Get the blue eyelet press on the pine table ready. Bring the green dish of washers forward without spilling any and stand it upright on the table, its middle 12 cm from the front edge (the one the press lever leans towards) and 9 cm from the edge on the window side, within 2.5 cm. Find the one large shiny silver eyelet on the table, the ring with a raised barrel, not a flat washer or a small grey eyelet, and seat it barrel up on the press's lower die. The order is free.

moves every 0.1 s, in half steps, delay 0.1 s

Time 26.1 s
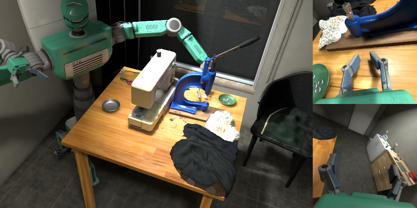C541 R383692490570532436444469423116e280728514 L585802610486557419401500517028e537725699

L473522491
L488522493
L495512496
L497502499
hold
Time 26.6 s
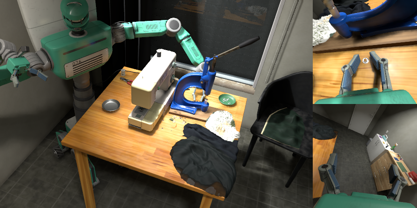C541 R383692490570532436444469423116e280728514 L581807609485557419402500518028e537727699

hold
L498498501
L498496501
L498494501
hold
hold
hold
L498496501500500500480
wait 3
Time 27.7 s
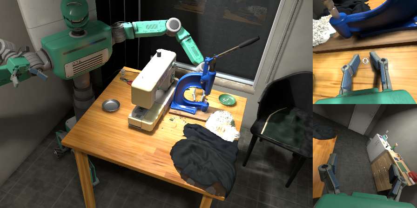C541 R383692490570532436444469423116e280728514 L581806609485557420402500518024e537726699

hold
hold
hold
hold
L497496499500500500522
hold
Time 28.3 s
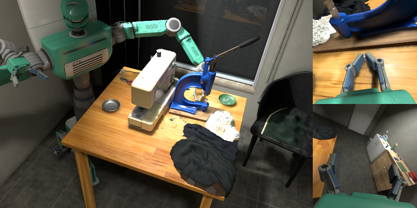C541 R383692490570532436444469423116e280728514 L581806609485557420402500518006e537726699

hold
hold
hold
hold
hold
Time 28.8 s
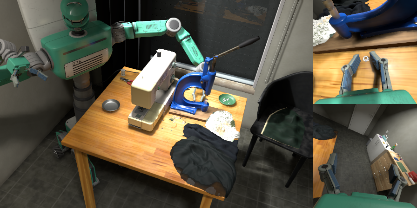C541 R383692490570532436444469423116e280728514 L581806609485557420402500518028e537726699

hold
L496498498
L496498493
L495498492
L496496493
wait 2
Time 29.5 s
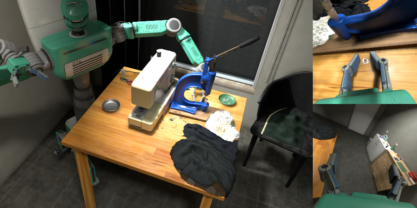C541 R383692490570532436444469423116e280728514 L581806607485557420402500518028e537726698

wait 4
L499496503
hold
hold
hold
L498498501500500500480
hold
